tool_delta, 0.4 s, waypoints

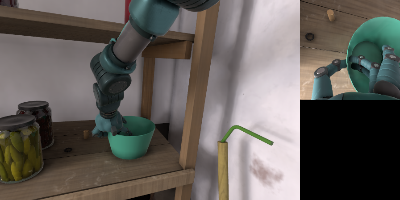R -149 312 604, -12 84 53, 86 -17 47, 1, tips 0 -12 128, 35 86 141, 12 5 131, -12 10 130, -35 86 141. Camera 406, 2 25 97, 100 -7 0

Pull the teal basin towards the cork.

R512446496500500500499t500502499i500500500m500497499r500498499l500500500
